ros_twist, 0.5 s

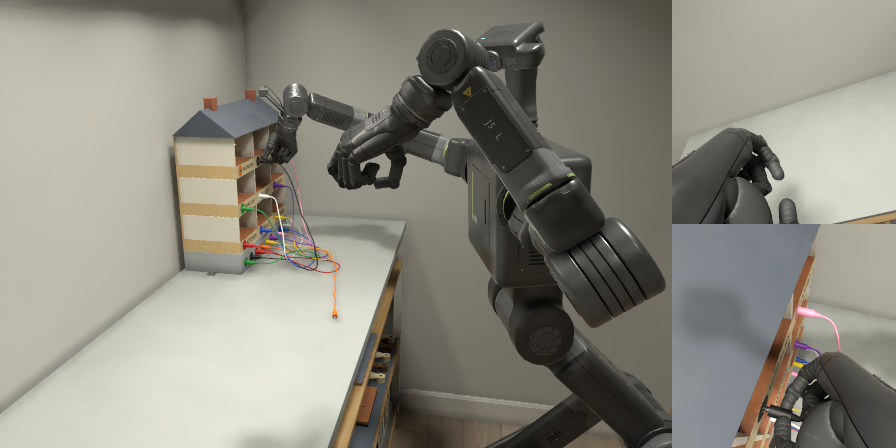R 598 -488 278, 56 19 -81, -19 -92 -35, 0, tips 17 36 106, 18 56 108, 7 45 63, -10 44 55, -23 42 50. L 335 327 401, 0 -29 -96, -100 0 0, 10, tips 17 -29 106, 18 -65 108, 6 -43 74, -10 -40 66, -21 -39 59. Base. Camera 365 1132 602, 2 -95 -30, -100 -2 -1

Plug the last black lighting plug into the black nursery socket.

right_twist: {linear: {x: 0.008, y: 0.002, z: 0.002}, angular: {x: 0.00, y: -0.02, z: -0.06}}
right_gripper: {position: 0.000}
right_thumb: {thumb_x: 0.001, thumb_y: 0.012, thumb_z: -0.012}
right_index: {index_x: 0.002, index_y: -0.010, index_z: -0.012}
right_middle: {middle_x: 0.000, middle_y: 0.000, middle_z: 0.000}
right_ring: {ring_x: 0.000, ring_y: 0.000, ring_z: 0.000}
right_little: {little_x: 0.000, little_y: 0.000, little_z: 0.000}
left_twist: {linear: {x: 0.000, y: 0.000, z: 0.000}, angular: {x: 0.00, y: 0.00, z: 0.00}}
left_gripper: {position: 0.010}
left_thumb: {thumb_x: 0.000, thumb_y: 0.000, thumb_z: 0.000}
left_index: {index_x: 0.000, index_y: 0.000, index_z: 0.000}
left_middle: {middle_x: 0.000, middle_y: 0.000, middle_z: 0.000}
left_ring: {ring_x: 0.000, ring_y: 0.000, ring_z: 0.000}
left_little: {little_x: 0.000, little_y: 0.000, little_z: 0.000}
cmd_vel: {linear: {x: 0.000, y: 0.000}, angular: {z: 0.000}}
